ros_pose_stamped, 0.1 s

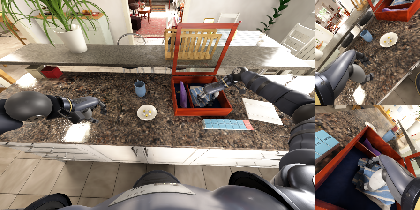R 540 -365 29, 1 4 -100, 10 99 4, 57, tips 15 11 124, 23 83 125, 6 82 125, -10 40 59, -21 40 54. L 397 223 153, 0 0 -100, -91 42 0, 30, tips 15 -24 124, 24 -69 125, 7 -69 125, -10 -40 66, -22 -39 60. Base. Head -6 52. Camera 124 -7 548, 62 -6 -78, -10 -100 0
right_pose: {position: {x: 0.5400, y: -0.3650, z: 0.0286}, orientation: {x: 0.048, y: 0.999, z: 0.018, w: 0.003}}
right_gripper: {position: 0.0567}
right_thumb: {thumb_x: 0.0150, thumb_y: 0.0107, thumb_z: 0.1245}
right_index: {index_x: 0.0231, index_y: 0.0828, index_z: 0.1252}
right_middle: {middle_x: 0.0062, middle_y: 0.0820, middle_z: 0.1247}
right_ring: {ring_x: -0.0096, ring_y: 0.0400, ring_z: 0.0594}
right_little: {little_x: -0.0212, little_y: 0.0401, little_z: 0.0544}
left_pose: {position: {x: 0.3968, y: 0.2229, z: 0.1529}, orientation: {x: -0.539, y: 0.842, z: 0.000, w: 0.001}}
left_gripper: {position: 0.0298}
left_thumb: {thumb_x: 0.0153, thumb_y: -0.0244, thumb_z: 0.1241}
left_index: {index_x: 0.0235, index_y: -0.0691, index_z: 0.1253}
left_middle: {middle_x: 0.0067, middle_y: -0.0694, middle_z: 0.1253}
left_ring: {ring_x: -0.0098, ring_y: -0.0404, ring_z: 0.0660}
left_little: {little_x: -0.0215, little_y: -0.0386, little_z: 0.0596}
base: {forward: 0.0000, left: 0.0000, turn_left: 0.000}
head: {pan: -0.099, tilt: 0.902}

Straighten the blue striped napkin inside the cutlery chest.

right_pose: {position: {x: 0.5405, y: -0.3615, z: 0.0254}, orientation: {x: 0.047, y: 0.999, z: 0.021, w: 0.002}}
right_gripper: {position: 0.0528}
right_thumb: {thumb_x: 0.0151, thumb_y: 0.0135, thumb_z: 0.1244}
right_index: {index_x: 0.0231, index_y: 0.0812, index_z: 0.1254}
right_middle: {middle_x: 0.0062, middle_y: 0.0809, middle_z: 0.1249}
right_ring: {ring_x: -0.0101, ring_y: 0.0410, ring_z: 0.0594}
right_little: {little_x: -0.0208, little_y: 0.0399, little_z: 0.0537}
left_pose: {position: {x: 0.3975, y: 0.2227, z: 0.1529}, orientation: {x: -0.539, y: 0.842, z: 0.001, w: 0.001}}
left_gripper: {position: 0.0296}
left_thumb: {thumb_x: 0.0152, thumb_y: -0.0245, thumb_z: 0.1241}
left_index: {index_x: 0.0232, index_y: -0.0697, index_z: 0.1254}
left_middle: {middle_x: 0.0067, middle_y: -0.0699, middle_z: 0.1253}
left_ring: {ring_x: -0.0098, ring_y: -0.0404, ring_z: 0.0662}
left_little: {little_x: -0.0210, little_y: -0.0394, little_z: 0.0591}
